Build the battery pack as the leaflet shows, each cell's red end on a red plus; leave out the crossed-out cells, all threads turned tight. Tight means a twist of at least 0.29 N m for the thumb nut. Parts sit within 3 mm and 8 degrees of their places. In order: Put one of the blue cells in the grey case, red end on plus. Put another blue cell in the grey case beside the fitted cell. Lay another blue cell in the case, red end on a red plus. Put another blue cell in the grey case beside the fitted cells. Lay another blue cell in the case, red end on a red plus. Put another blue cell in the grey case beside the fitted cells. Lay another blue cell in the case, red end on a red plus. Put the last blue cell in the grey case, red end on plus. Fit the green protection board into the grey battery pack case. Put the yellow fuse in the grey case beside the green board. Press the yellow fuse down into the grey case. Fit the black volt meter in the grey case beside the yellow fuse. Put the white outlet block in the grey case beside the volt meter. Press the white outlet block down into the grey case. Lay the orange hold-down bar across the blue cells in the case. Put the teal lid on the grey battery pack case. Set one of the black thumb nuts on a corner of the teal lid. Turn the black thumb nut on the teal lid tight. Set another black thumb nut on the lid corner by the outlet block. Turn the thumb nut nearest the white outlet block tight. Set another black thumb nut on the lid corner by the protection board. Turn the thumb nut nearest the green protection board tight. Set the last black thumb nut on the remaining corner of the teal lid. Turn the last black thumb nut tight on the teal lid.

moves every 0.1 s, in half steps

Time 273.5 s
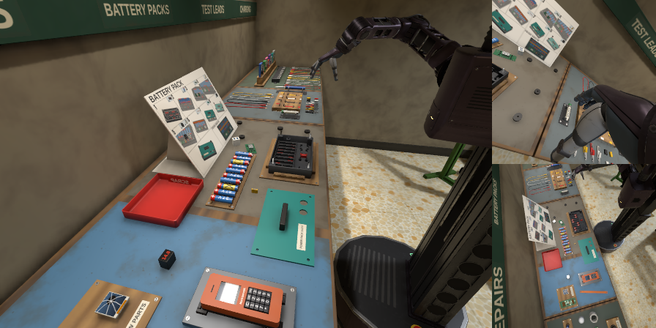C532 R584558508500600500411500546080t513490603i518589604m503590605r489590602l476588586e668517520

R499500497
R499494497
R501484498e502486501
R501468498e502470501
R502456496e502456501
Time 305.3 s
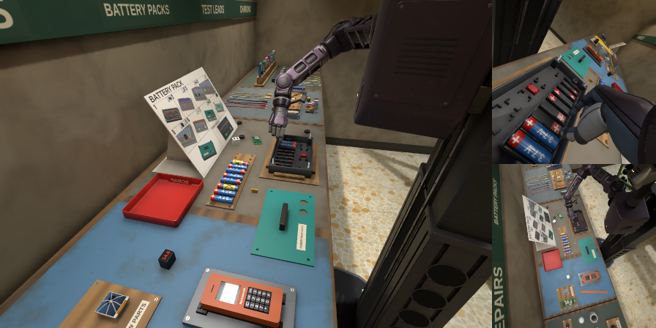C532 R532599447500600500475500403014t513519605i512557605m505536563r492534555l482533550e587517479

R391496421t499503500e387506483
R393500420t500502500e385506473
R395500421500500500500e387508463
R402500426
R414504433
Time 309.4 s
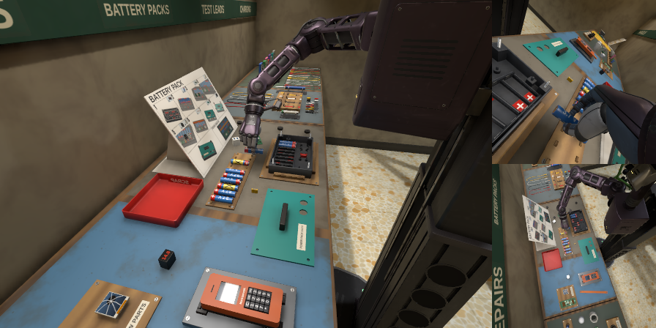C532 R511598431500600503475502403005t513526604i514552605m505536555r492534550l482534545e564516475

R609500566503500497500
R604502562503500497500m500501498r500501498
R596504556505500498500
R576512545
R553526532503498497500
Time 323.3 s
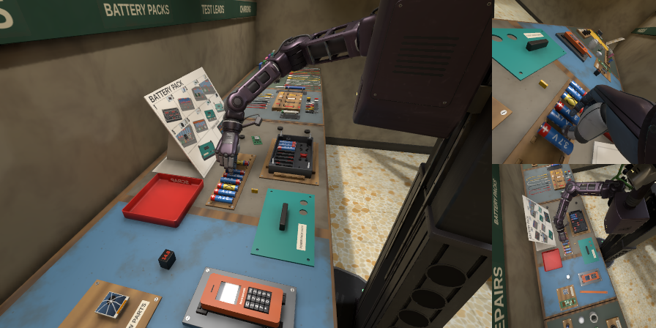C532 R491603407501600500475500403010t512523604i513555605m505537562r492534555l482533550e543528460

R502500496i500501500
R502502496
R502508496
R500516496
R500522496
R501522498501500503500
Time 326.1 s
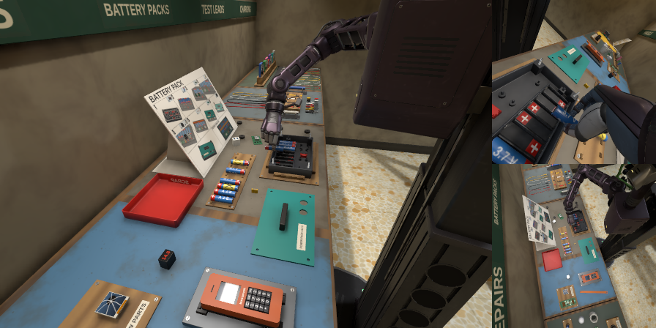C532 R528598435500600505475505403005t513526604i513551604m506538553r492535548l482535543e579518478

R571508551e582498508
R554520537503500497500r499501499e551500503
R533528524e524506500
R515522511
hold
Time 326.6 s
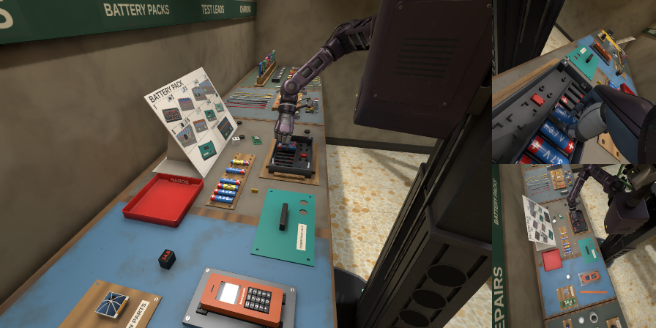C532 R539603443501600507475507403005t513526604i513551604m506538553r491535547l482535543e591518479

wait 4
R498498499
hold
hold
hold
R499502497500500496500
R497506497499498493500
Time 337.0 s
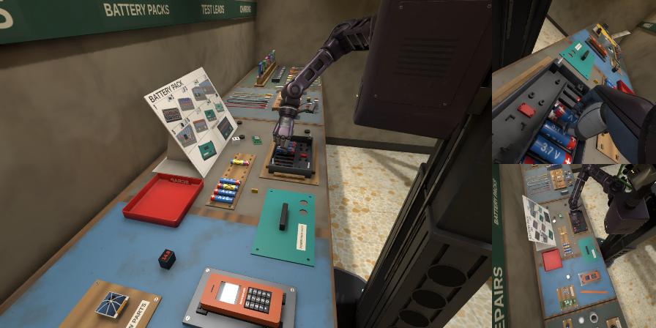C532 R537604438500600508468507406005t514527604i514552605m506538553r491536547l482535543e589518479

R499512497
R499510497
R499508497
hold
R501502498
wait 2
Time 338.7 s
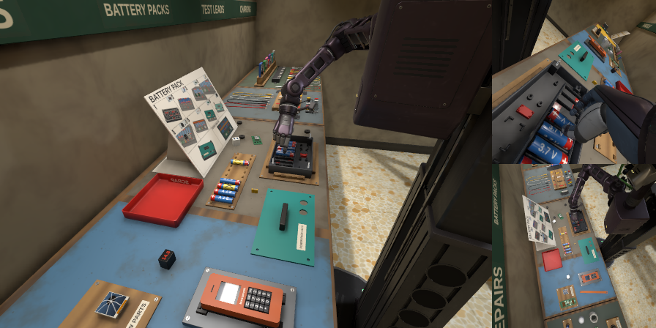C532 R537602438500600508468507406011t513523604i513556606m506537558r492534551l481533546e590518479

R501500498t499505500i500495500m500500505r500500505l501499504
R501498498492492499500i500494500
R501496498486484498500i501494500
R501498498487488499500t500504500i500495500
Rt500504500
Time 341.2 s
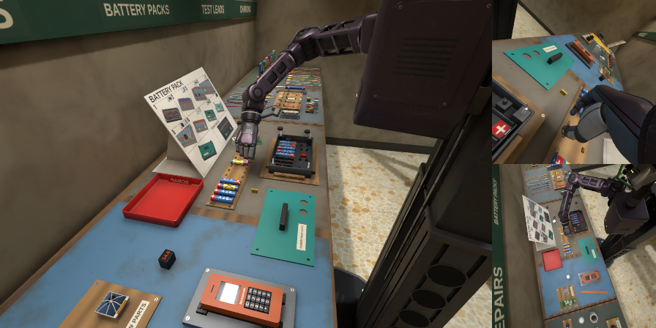C532 R504598412501600500476500403011t513522605i513556605m506536563r492534555l482533550e555522470

R418502437e422510448
R430506445e439518451
R450520460e459522460
R470530474
R487522485
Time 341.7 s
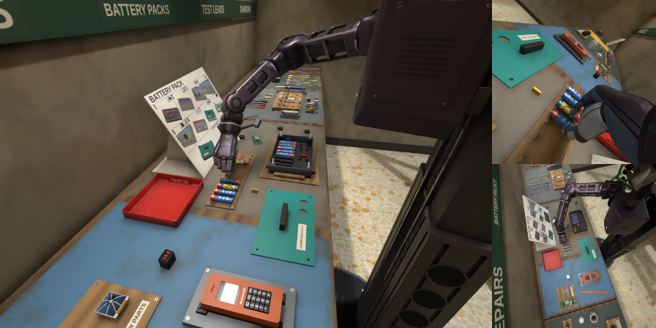C532 R490603401501600500476500403011t513522605i513556605m506536563r492534555l482533550e540527458

R498508495
hold
hold
R501508498
R501516498
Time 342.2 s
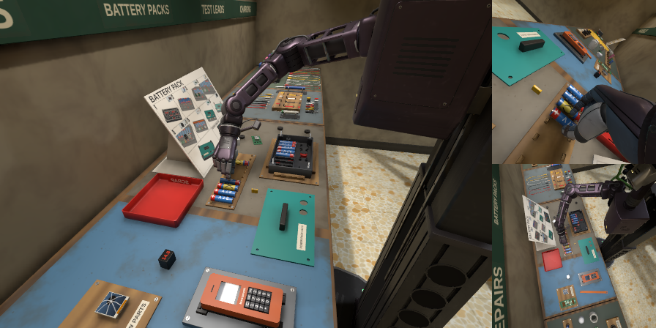C532 R489605401500600500476500403011t513522605i513556605m506536563r492534555l482533550e540528457

R501522498
R501522498
R501520498
R501516498
hold
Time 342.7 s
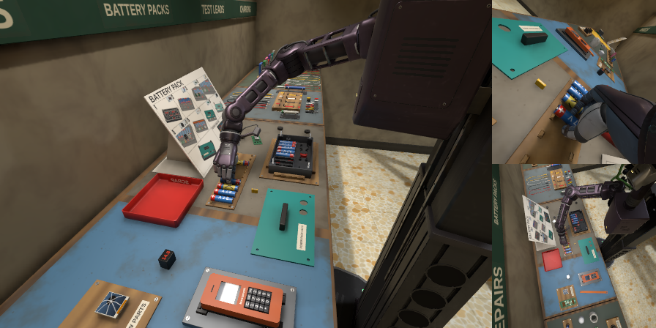C532 R489609401500600500476500403011t513522605i513556605m506536563r492534555l482533550e540532456

hold
hold
Rt500505500i500497501
Ri500497500
Rt500505500i500495500
Rt500503499i500495499
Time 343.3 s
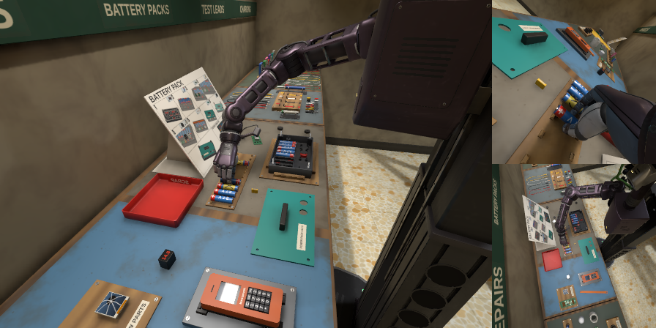C532 R489610401500600500476500403007t513525605i513554606m506536563r492534555l482533550e540532455

Rt501510497i502489497m500500498r500500498l501500498
Rt502517494i503484494m500500497
R499484497t502518493i503483493r500500497l501500498
R499456497t501518493i502482493m500500497l500500498
R515432506m500500497r500500498l500500498e509446528
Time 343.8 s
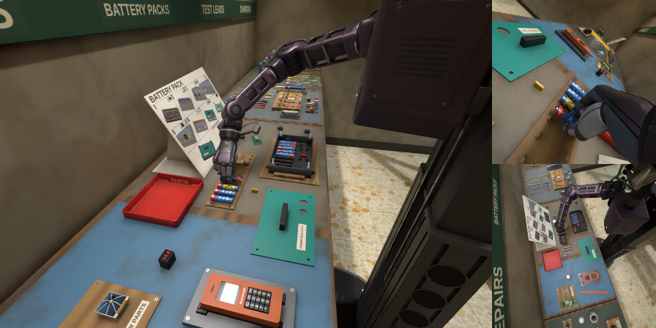C532 R489606401500600500476500403004t513527604i513552605m506536559r492534553l482533548e540530456

R539426522502500501500r500500498l500500498e528432545
R565440540503500499500t502518494m500500497r500500498l500500498
R588470554503500497500
R599490564503500497500m500500497r500500498l500501498
R602498565505500498500e595476553
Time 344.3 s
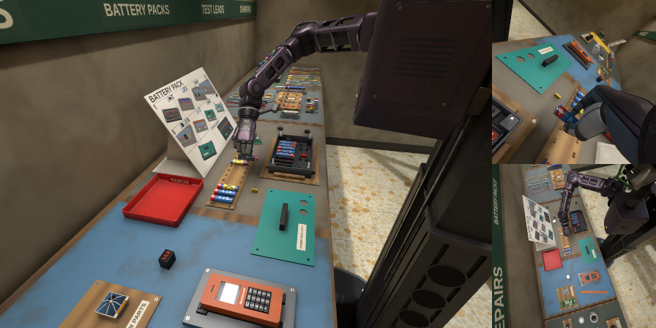C532 R506594412500600502475502403004t513527604i513552605m506536555r492534550l482534545e555518470

R601500563e598476546
R600500562503500497500m500501499r500501499l500501498
R594508559503500497500
R584516553
R562532538503500499500m500501499r500501499
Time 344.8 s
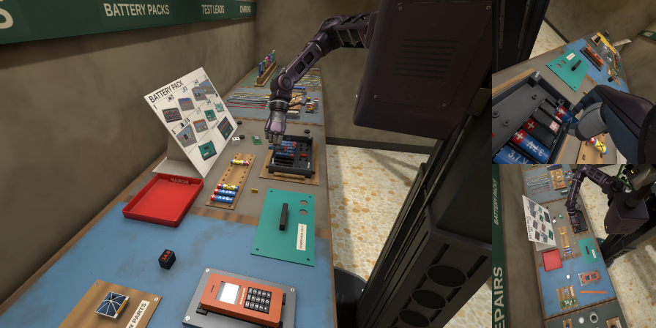C532 R531595428501600505475505403005t513527604i513552605m506537553r492535548l482535543e581515479

R533544519504500500500e530526500
R513542506
R502522501
hold
hold
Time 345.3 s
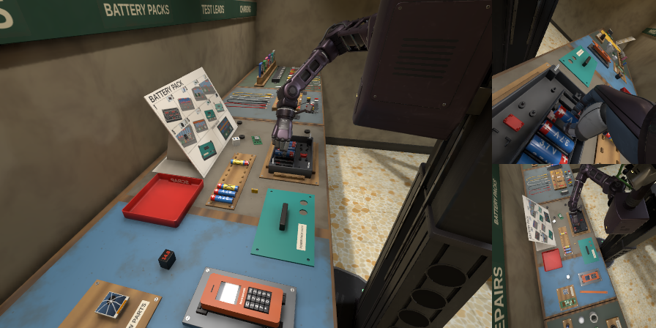C532 R536603431501600507475507403005t513527604i513552605m506538552r492535547l482535543e584519479

hold
R501506498502502501500
R503512499501504503500
R503514499
R500512500
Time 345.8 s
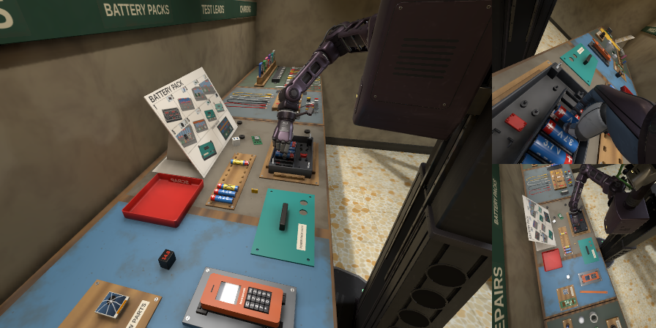C532 R536605432500600507473507404005t513527604i513552605m506538552r492535547l482535543e585520479

R499508497
R499506497
hold
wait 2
Rt501509497i502490497
R500498500t500499500i500499500
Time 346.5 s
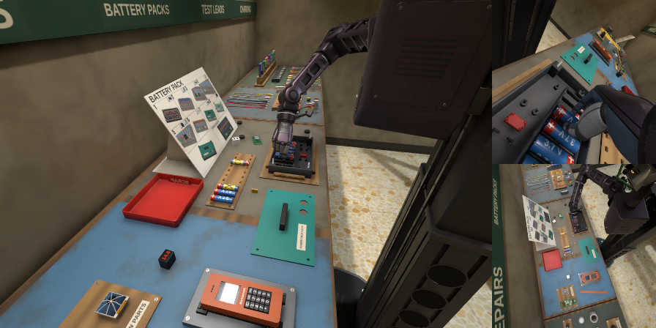C532 R536606432500600507473507404005t513528604i513552605m506538552r492535547l482535543e584521479

R500492500t500498500i500502500
R501486498t500496500i500503499
R501480498i500502499
R499478497t500498500i500501500
R499486497t500498500m500499504r500500503l500499501
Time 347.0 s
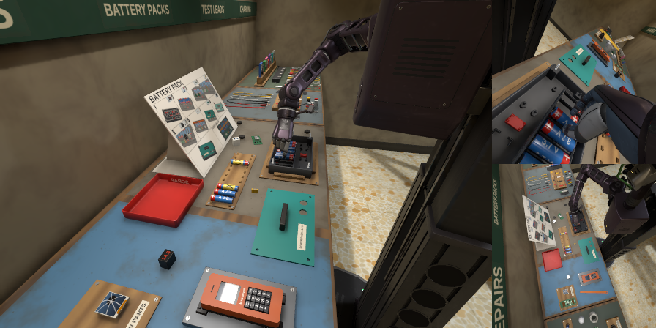C532 R536603432500600507473507404011t513524604i513556605m506538552r492535547l482535543e586519479

R500494496m500499505r500499503l500498504
Rm500500505r500499506l500499503
Rm500500502l501499505
Rt500504500i500495500m499500505r500499504l501499505
R500498500493498501500
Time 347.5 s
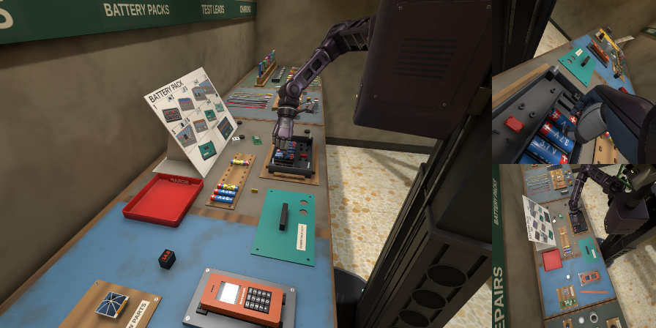C532 R536602432500600507473507404011t512523604i513556605m506537558r492534554l482533548e586519479

R497498501487496501500i500494500
R497498501489496500500t500503501i501494500
Rt500503501
R499502497t500504500
R499506497t500504499i500495499
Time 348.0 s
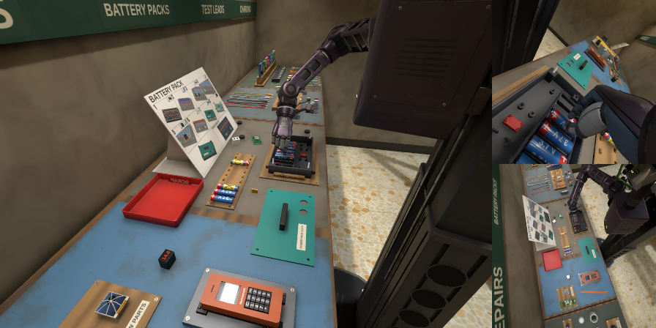C532 R536602432500600501475500403001t513529605i514547606m505537562r492533555l482532550e587520479

R501514498i500499500
R501520498i500501500
R501524498t500501500
R501526498500500500500
R501522498t500499500i500499500
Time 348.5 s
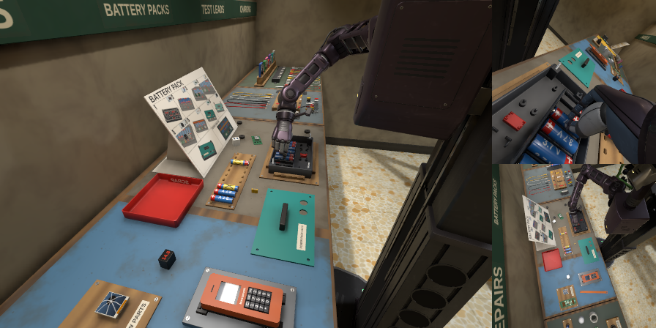C532 R536605432500600500475500403000t513532604i514547605m505537562r492533555l482532550e586522478

Rt501504499i501493498m500499499l500501499
Rt501506498m500499498r500501498l500500498
Rm500500497r500500498
R502508501t501505499i501495499m500500498l500500499
R500484500t500501500i500498500m500500501r500500501l500500501
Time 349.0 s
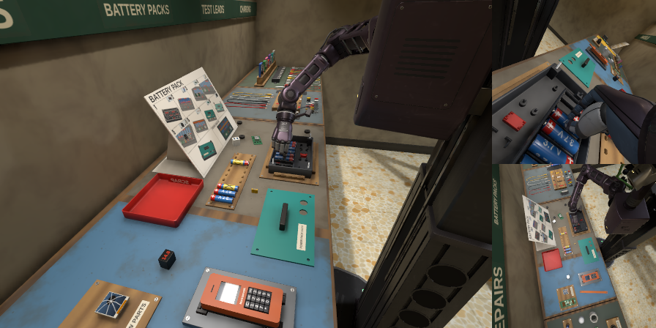C532 R536606431499600500475500403000t513532604i514546606m505537559r492534553l482533548e586522478

R495458496t500498500i500501500e506472505
R474442475t500494501i499507500m500500502
R449442451t500492501i499511500r500500501
R426464430t500493500m500500501
R416486423t500495500e392498476
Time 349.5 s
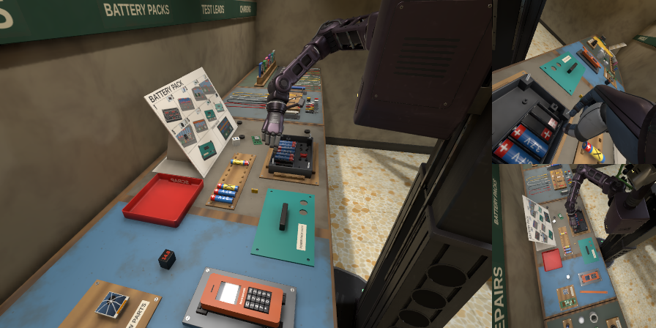C532 R524594421500600501476501403008t513525604i513554605m505537562r492534555l482533550e577517478

R413498420
R413500420
R414500418
R414498418e403512442
R414500418e408510435
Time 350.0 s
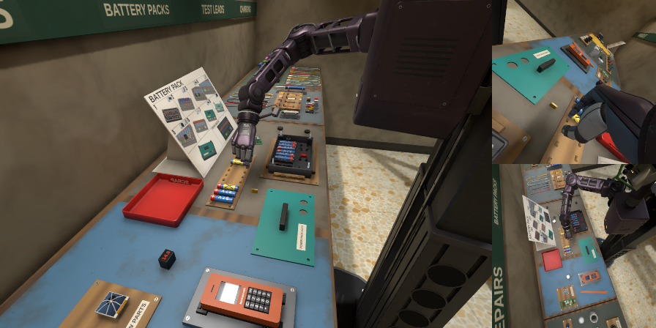C532 R504594403500600500476501403010t513523604i513555605m505537562r492534555l482533550e549520466

R415502421e420510434
R426512430e433524433
R438524442499502502500e452530441
R463540466e473536457
R483546484
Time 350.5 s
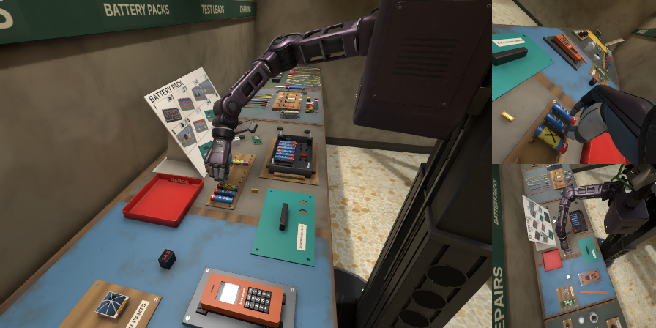C532 R486599387500600500475500403010t513523604i513555605m505537562r492534555l482533550e533526450

R498532495
hold
hold
hold
R503508499
R503518499500498500500
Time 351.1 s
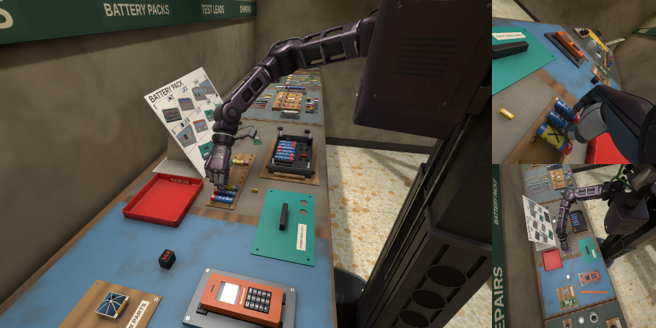C532 R486604386500600500475500403010t513523604i513555605m505537562r492534555l482533550e533529449

R503524499
R501522498
R501518498
R501514498
hold
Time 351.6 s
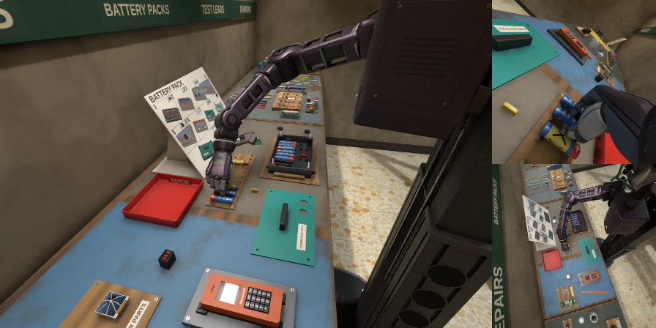C532 R486609387500600500475500403008t513524604i513553605m505537562r492534555l482533550e533534447

Ri499503501
R502504496t500498501
Ri499504501
Rt500501500i500499500
Rt501509498i501493498m500500499r500500499l500500499
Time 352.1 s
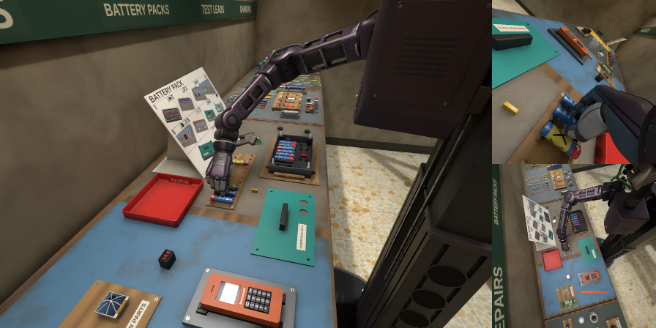C532 R486609387500600500475500403007t513524604i513552605m505536562r492534555l482533550e533534447

Rt501515495i502486495m500500497r500500497l501500498
Rt502517494i503485494
R501496498t502517494i503485494m500500497r500500498l501500498
R501468498m500500497r499500498l500500498
R505438502r499500498l500500498e494448519
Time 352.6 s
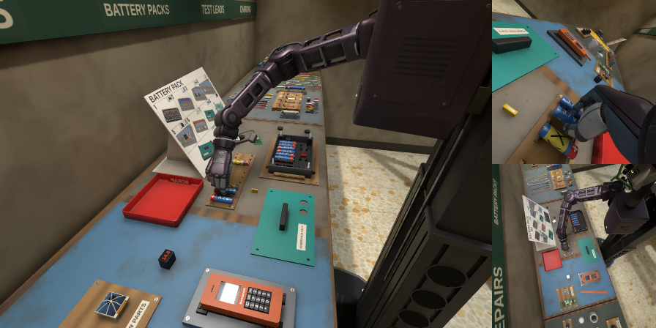C532 R486605387500600500476500403005t513526604i514551605m505537557r492534551l483533547e533532448

R530424522503500499500m500500497r500500498l500500498e510430542
R558432546504500500500
R583458565504500500500m500500498r500501498l500501498
R596484575503500499500
R602498580503500497500m500501498r500501498e589476570
